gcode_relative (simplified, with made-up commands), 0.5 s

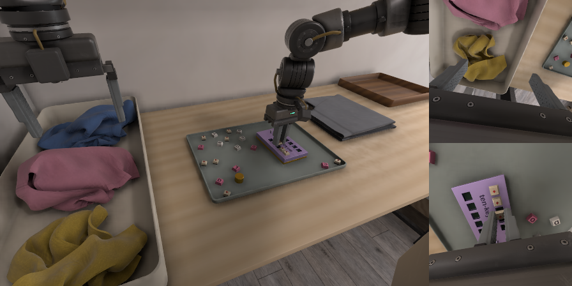R 417 -496 50, 0 0 -100, 39 92 0, 14. L 550 -35 252, 0 0 -100, -36 -93 0, 110. Camera 192 21 423, 56 -58 -59, -71 -70 1

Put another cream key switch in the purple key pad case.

T1 G91 G1 X-0.2 Y0.1 Z-9.1 A0.0 B0.0 C0.0 S0.0
T2 G91 G1 X0.1 Y-0.3 Z0.0
